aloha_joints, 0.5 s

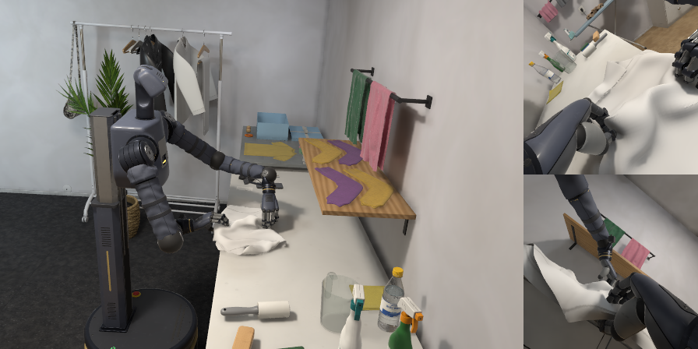R joints 26 17 -106 95 -76 -96 104, 381 9 115, 88 9 -48, 47 5 88, 30, tips 17 20 125, 20 60 122, 4 70 123, -13 74 122, -28 77 109. L joints 49 20 -53 73 77 -69 -52, 565 17 138, 1 0 -100, -7 100 0, 0, tips 16 -47 121, 22 -61 126, 5 -58 125, -13 -51 122, -28 -53 109. Torso joints 689. Base. Camera 495 -1775 1042, 2 94 -35, 100 0 6
[0.863, 0.354, -0.933, 1.273, 1.347, -1.206, -0.903, 0.00, 0.016, -0.047, 0.121, 0.022, -0.061, 0.126, 0.005, -0.058, 0.125, -0.013, -0.051, 0.122, -0.028, -0.053, 0.109, 0.447, 0.288, -1.846, 1.660, -1.327, -1.673, 1.823, 0.31, 0.017, 0.020, 0.125, 0.020, 0.060, 0.122, 0.004, 0.070, 0.123, -0.013, 0.074, 0.122, -0.028, 0.077, 0.109, 0.689, 0.000, 0.000, 0.000]

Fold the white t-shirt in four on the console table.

[0.861, 0.355, -0.934, 1.275, 1.346, -1.204, -0.904, 0.00, 0.021, -0.079, 0.099, 0.019, -0.032, 0.113, 0.004, -0.045, 0.119, -0.013, -0.052, 0.122, -0.028, -0.053, 0.109, 0.450, 0.300, -1.839, 1.711, -1.322, -1.674, 1.790, 0.48, 0.015, 0.017, 0.125, 0.021, 0.076, 0.125, 0.004, 0.076, 0.125, -0.013, 0.078, 0.122, -0.028, 0.079, 0.110, 0.689, 0.000, 0.000, 0.000]
